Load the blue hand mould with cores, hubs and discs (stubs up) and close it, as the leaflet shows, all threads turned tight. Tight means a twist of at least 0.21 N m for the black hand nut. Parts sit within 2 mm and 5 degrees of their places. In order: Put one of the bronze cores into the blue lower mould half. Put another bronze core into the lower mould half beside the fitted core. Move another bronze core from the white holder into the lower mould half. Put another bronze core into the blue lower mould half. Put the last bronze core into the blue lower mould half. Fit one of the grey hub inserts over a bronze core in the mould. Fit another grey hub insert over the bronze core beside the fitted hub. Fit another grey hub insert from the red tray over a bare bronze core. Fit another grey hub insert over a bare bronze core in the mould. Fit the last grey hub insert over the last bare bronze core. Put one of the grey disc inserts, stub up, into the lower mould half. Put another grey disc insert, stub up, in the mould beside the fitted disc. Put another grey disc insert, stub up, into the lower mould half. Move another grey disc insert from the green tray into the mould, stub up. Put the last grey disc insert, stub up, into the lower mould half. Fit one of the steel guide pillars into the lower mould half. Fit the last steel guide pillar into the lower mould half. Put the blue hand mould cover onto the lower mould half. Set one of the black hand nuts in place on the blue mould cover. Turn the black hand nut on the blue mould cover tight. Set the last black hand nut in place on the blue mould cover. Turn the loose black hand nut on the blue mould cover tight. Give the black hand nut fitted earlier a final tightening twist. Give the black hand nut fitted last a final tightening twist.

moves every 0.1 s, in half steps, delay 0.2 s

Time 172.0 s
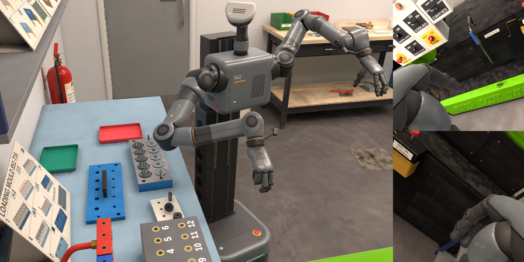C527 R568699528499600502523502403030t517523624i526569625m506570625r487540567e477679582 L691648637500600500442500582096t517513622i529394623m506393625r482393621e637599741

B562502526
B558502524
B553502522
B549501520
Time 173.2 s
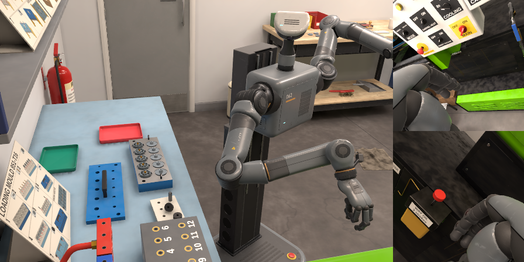C527 R630699485498600502540502408030t517523624i526569625m506570625r487540567e534679519 L732649614500600500428499570096t517513622i529394623m506393625r482393621e661599705

R498498502 B496501493
B492501484
B487501475
R496500499 L498500498 B483501466
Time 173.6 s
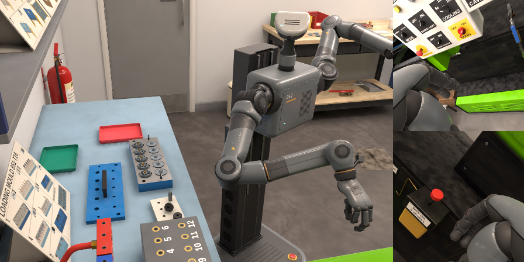C527 R627699485498600502538502408030t517523624i526569625m506570625r487540567e534679518 L731648612500600500430500571096t517513622i529394623m506393625r482393621e663599704

B480501458
L496498501 B477501451
B474502444
L498500501 B472502438
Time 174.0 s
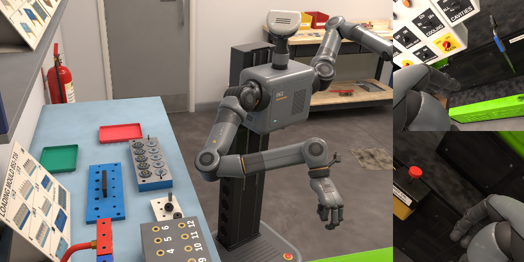C527 R604699487499600502526502404030t517523624i526569625m506570625r487540567e518679530 L723648600500600500439500579096t517513622i529394623m506393625r482393621e666599700

B469502433
R498498501 B467502430
L501498502 B466503424
B466503421
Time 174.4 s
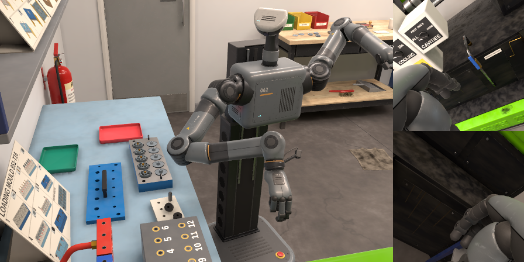C527 R568699496499600502507502400030t517523624i526569625m506570625r487540567e493679556 L707649584500600501456500590096t517513622i529394623m506393625r482393621e672599694

R498500501 L499500498 B466503422
B466503425
B466503425
L503500503 B467503427
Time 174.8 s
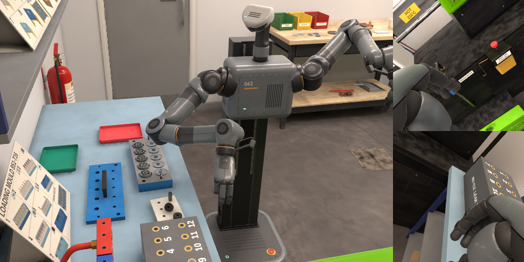C527 R528699518500600502482502402030t517523624i526569625m506570625r487540567e469679593 L684648568500600500479500598096t517513622i529394623m506393625r482393621e677599683

R502500501 B469503432
B472502438
B475502445
R504500498 B478502451
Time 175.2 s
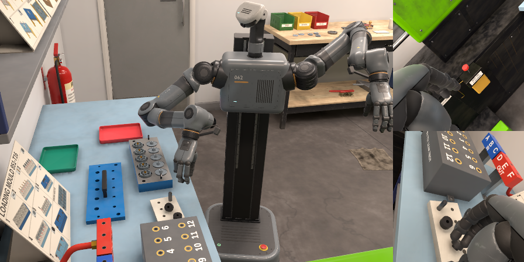C527 R496699546500600502460502408030t517523624i526569625m506570625r487540567e456679634 L660648559500600500502500600096t517513622i529394623m506393625r482393621e679599673

B481502458
R501500498 L502500501 B484501467
B488501475
R502500496 B492501483
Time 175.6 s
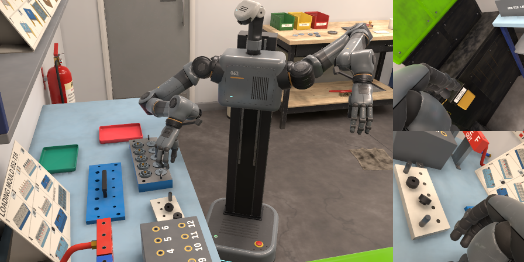C527 R479699568501600502447502415030t517523624i526569625m506570625r487540567e453679663 L643648556500600500517500598096t517513622i529394623m506393625r482393621e679599665

R504500495 L503502499 B496501491
hold
hold
hold
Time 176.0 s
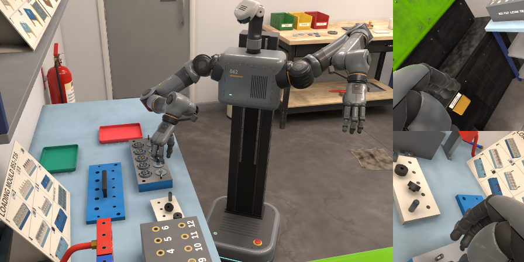C527 R476699575501600502443502418030t517523624i526569625m506570625r487540567e453679673 L639648557500600500521500598096t517513622i529394623m506393625r482393621e679599664

hold
hold
hold
hold
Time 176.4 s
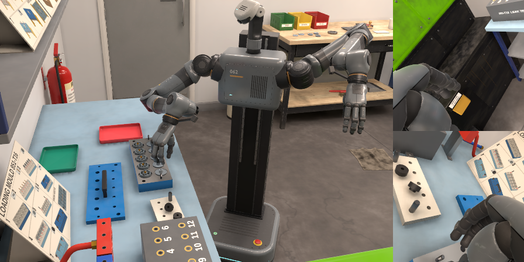C527 R476699574501600502443502418030t517523624i526569625m506570625r487540567e453679672 L639648557500600500521500598096t517513622i529394623m506393625r482393621e679599664

hold
hold
R501500498 B500500500
R502500488500504500500
R504500472500510500500
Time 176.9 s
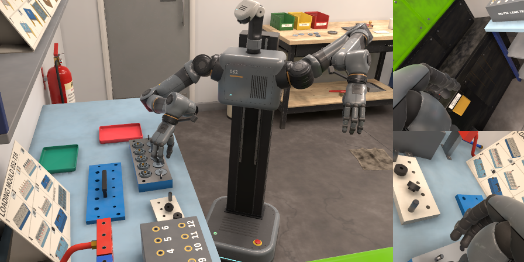C527 R475699575501600502443502418030t517523624i526569625m506570625r487540567e453679673 L639648557500600500522500598096t517513622i529394623m506393625r482393621e679599664

R510504446498520499500
R517508423497530501500
R522518408497534501500
R524528404497534501500
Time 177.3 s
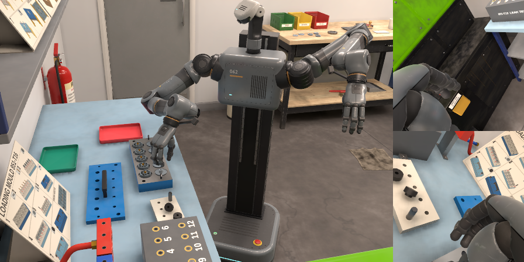C527 R476699568501600502436502423030t517523624i526569625m506570625r487540567e456680665 L639648557500600500522500598096t517513622i529394623m506393625r482393621e679599664

R523538417497530501500
R520544437497524501500
R509540465497514501500
R503532486
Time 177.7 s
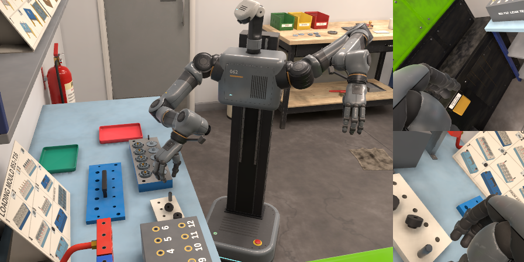C527 R482705548500600501419501441030t517523624i526569625m506570625r487540567e468680644 L639649556500600500521500598096t517513622i529394623m506393625r482393621e679599664

R501520498
hold
hold
hold
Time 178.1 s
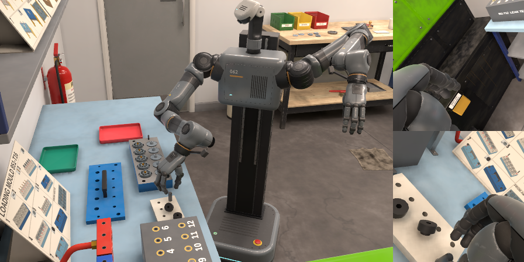C527 R483712543500600500416500446030t517523624i526569625m506570625r487540567e472681640 L639648557500600500521500598096t517513622i529394623m506393625r482393621e679599664

R499504502t500506500i499493500m500494500e496496500
R499510502
R499514502i499493500m500494500
R502518501t500505500i499493500m500494500
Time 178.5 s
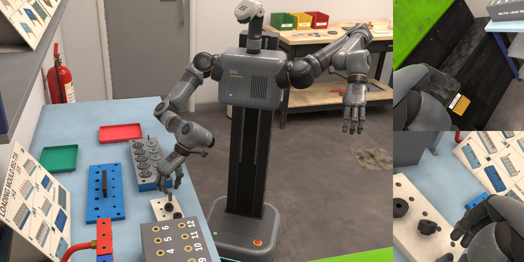C527 R483713543500600500416500446028t517524624i525568625m506569625r487540567e472681641 L639648557500600500522500598096t517513622i529394623m506393625r482393621e679599664

R502520501t500504500i499493500m500494500
R500520500t500505500i499493500m500494500
R498516499t500505500i499492499m500494499
R500512500t500505500m500494499
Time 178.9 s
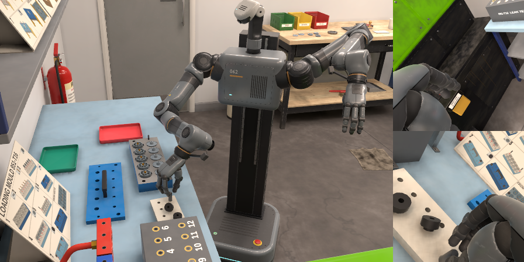C527 R483716544500600500416500446012t517531624i525559625m506561625r487540567e472682642 L639648557500600500522500598096t517513622i529394623m506393625r482393621e679599664

Rt500503499i500497499m500498499
R499502502t500508497i500497498m500498498r500500498
R499494502t501512496i500496498m500496498r500500497
R500486500m500495498
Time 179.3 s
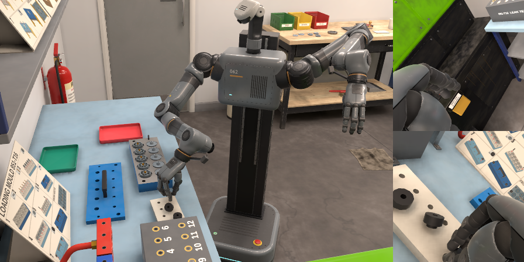C527 R483719543500600500416500446006t517533624i524553625m506557625r487540567e473683642 L639648557500600500522500598096t517513622i529394623m506393625r482393621e679599664

R500474500i500495499m500494498r500500497
R497468501m500493497r500500497
R490460509500498500500
R479454520500494500500i500495498r500500497
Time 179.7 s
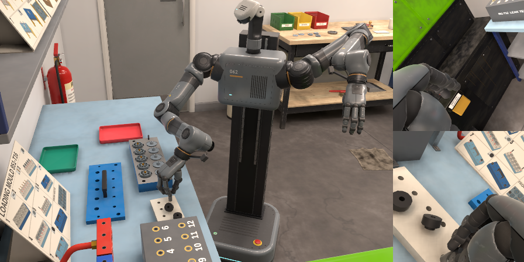C527 R483716544500600500416500446005t517535623i524553625m506558625r487540564e472682642 L639648557500600500522500598096t517513622i529394623m506393625r482393621e679599664

R458460542499484502500e450490545
R438472560499474502500e434490577
R428478571500470500500r500501497e434488594
R424480574500468500500e439482603
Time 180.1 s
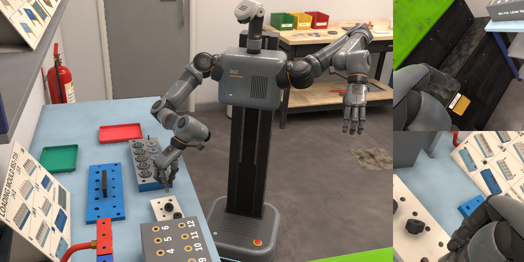C527 R478707548499600499419499441004t517534624i524552625m506557625r487540560e466680646 L639649556500600500521500598096t517513622i529394623m506393625r482393621e679599664

R428482577499468502500
R433484579499468502500
R437490581499468502500r500501499
R439494586499468502500
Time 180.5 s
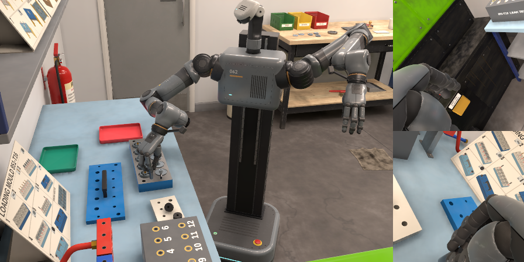C527 R462703565499600498436498423004t517534624i524552625m506557625r487541557e453677669 L639648557500600500522500598096t517513622i529394623m506393625r482393621e679599664

R444496590500468500500
R449498589500466500500
R454500592499464502500
R459500596499464502500
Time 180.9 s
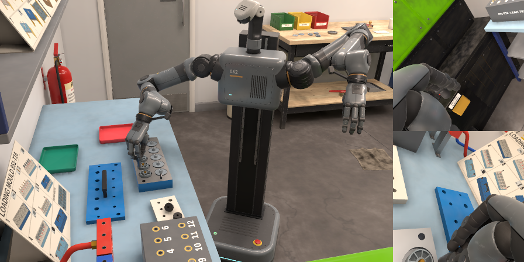C527 R448701583499600497457496410004t517534624i524552625m506557625r486542556e447668696 L639648557500600500522500598096t517513622i529394623m506393625r482393621e679599664

R462500599498466499500
R466502600498466499500e544504586
R472502601500464500500e549514574
R477502598500464500500e548514564
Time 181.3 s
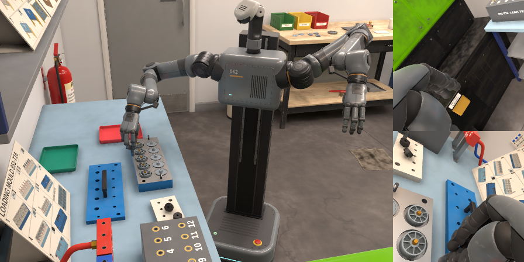C527 R439701604499600494483494402004t517534624i524552625m506557625r486542556e452661720 L639648557500600500522500598096t517513622i529394623m506393625r482393621e679599664

R484502599500464500500e546510554
R490502599502464501500
R497502597501464498500
R501504592501464498500
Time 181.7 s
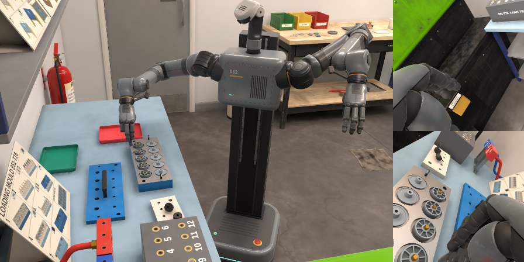C527 R434701626500600492510492401004t517534624i524552625m506557625r486542556e463663735 L639648557500600500522500598096t517513622i529394623m506393625r482393621e679599664

R500512577501468498500
R501518558501476496500
R500524534503486497500
R501528515
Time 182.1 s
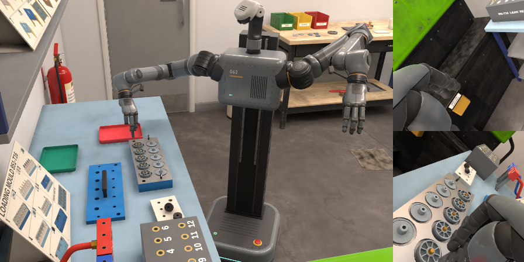C527 R434701645502600491536491407004t517534624i524552625m506557625r486542556e472666742 L639648557500600500522500598096t517513622i529394623m506393625r482393621e679599664

R500518504
R499506502
hold
hold
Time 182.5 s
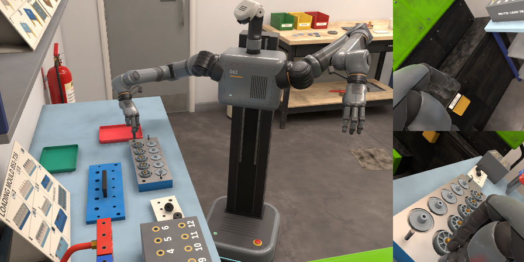C527 R434706650504600492541491409004t517534624i524552625m506557625r486542556e474667743 L639648557500600500522500598096t517513622i529394623m506393625r482393621e679599664

hold
R498504499
R498508499501500503500
R498510499503500503500
R497510501i500497499
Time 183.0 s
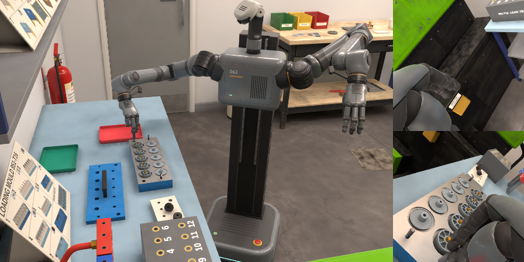C527 R434707650503600492541492409004t517534624i524552625m506557625r486542556e474668743 L639648557500600500522500598096t517513622i529394623m506393625r482393621e679599664

R496510500
R498510499
R500510500
R500508500e499494502
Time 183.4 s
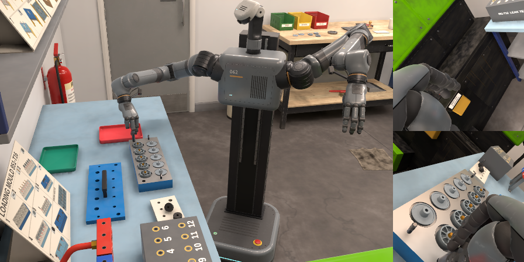C527 R433709650502600494541493409004t517534623i524553625m506557625r486542556e473668742 L639648557500600500522500598096t517513622i529394623m506393625r482393621e679599664

R500508500
R500510500
R500510500
R500510500
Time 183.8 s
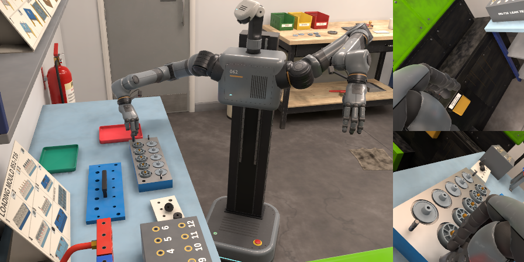C527 R433711650502600494541493409004t517534623i524553625m506557625r486542556e473667743 L639648557500600500522500598096t517513622i529394623m506393625r482393621e679599664

R500510500
R500510500
R500510500
R500510500
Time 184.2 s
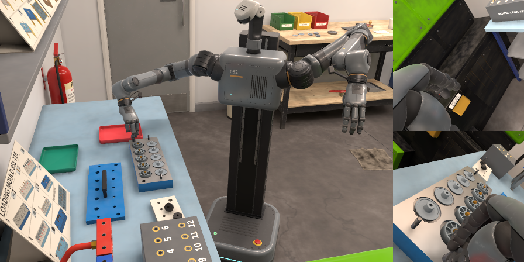C527 R434713650502600494541493409004t517534623i524553625m506557625r486542556e473668742 L639648557500600500522500598096t517513622i529394623m506393625r482393621e679599664

R498512499
R498512499
hold
hold
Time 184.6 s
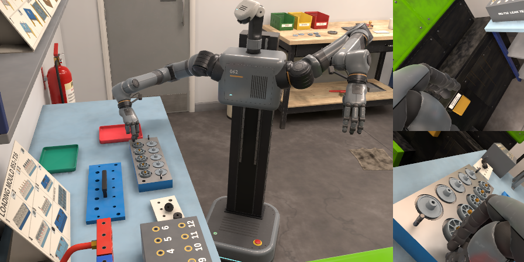C527 R434716650502600494541493409004t517535623i524553625m506557625r486542556e474668742 L639648557500600500522500598096t517513622i529394623m506393625r482393621e679599664

hold
R498500499
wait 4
Rt500506498i500498499m500496498
Rt500501500i500499500m500499500
R498498499t500499500i500501500m500501500
R500496500t500498500i500502500m500502500
R500490500t500498500i500502500m500502500
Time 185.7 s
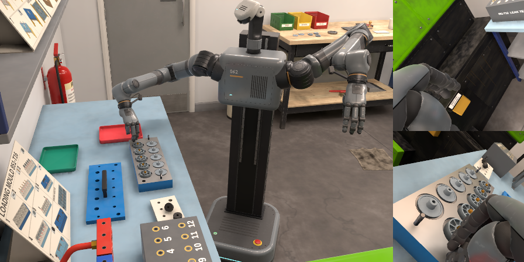C527 R434716650502600494541493409005t517534623i524553625m506558625r486542556e474669742 L639648557500600500522500598096t517513622i529394623m506393625r482393621e679599664

R497482501t500497500i500503500m500502500
R500476500t500493500i501513501m500507500r500499503
R501470496t500493500i501516500m500508500r500499505
R496464481t500496500i501510499r500499505
